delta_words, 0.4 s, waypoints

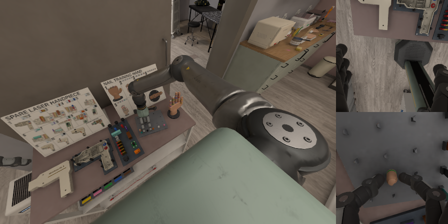R -168 712 456, 1 100 -4, 27 -4 -96, 21, tips 0 -21 145, 23 103 129, 0 18 147, -23 103 128. L -490 355 37, 0 100 0, 82 0 57, 126, tips 0 76 145, 23 -74 147, 0 -74 147, -23 -74 147. Base. Head -35 53. Camera 745, 0 80 60, 100 0 0

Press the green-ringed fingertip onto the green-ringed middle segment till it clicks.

R right 0 tipaway 0 close 21t500505500i500499500m500494500r500500501 L right 0 tipaway 0 B500500500
